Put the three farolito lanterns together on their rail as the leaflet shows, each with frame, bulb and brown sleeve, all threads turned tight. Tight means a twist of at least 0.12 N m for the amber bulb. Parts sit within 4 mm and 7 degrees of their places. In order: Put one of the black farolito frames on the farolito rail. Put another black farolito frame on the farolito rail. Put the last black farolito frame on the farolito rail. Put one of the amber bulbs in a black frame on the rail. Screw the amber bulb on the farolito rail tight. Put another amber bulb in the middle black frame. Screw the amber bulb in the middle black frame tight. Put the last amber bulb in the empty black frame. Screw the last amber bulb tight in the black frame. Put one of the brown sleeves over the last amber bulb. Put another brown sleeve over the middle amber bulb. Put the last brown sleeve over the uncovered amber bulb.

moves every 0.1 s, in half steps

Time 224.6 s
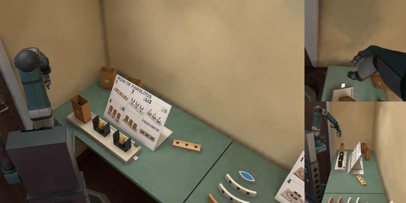C544 R350799585509598483470519594029t515525624i523569625m506569625e374689499

R550508544501510498500
R569512561501514498500
R585514576501518498500
R596516582501518498500
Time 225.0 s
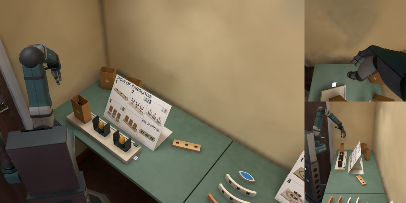C544 R364801598509598482482519596029t515525624i523569625m506569625e376691508

R601516586501518498500
R601516586501518498500
R601516584501520498500
R603518585501520498500
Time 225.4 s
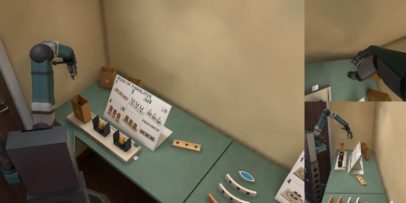C544 R384805616507598480495520598029t515525624i523569625m506569625e381698522

R603516585502518501500
R601516584502518501500
R601516584502518501500
R601516586502518501500
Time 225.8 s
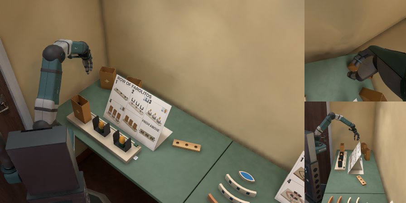C544 R402807631504598479507520598029t515525624i523569625m506569625e388708537

R601516586502518501500
R598516582504518501500
R593516577504518501500
R583514569503516503500
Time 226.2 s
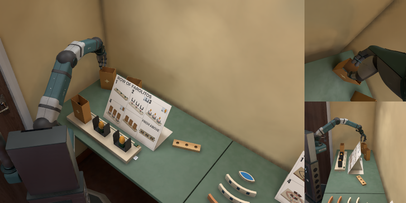C544 R424811650499598480520520596029t515525624i523569625m506569625e398725549

R562510552502512501500
R541506534502508501500
R520502516
hold
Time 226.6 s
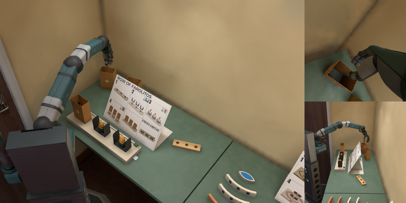C544 R431812656498598480525520595029t515525624i523569625m506569625e402738555

hold
hold
hold
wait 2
R500512500
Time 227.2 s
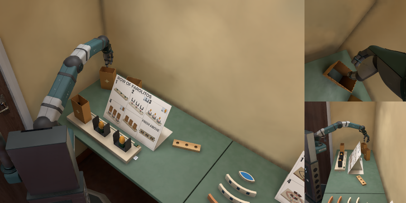C544 R431812656498598481525519595029t515525624i523569625m506569625e402738555

R502526501t500506500i500495500m500495500
R502542501i500489500m500490500
R500550500t500506500m500493500
R498546499t500505500i500495500m500495500
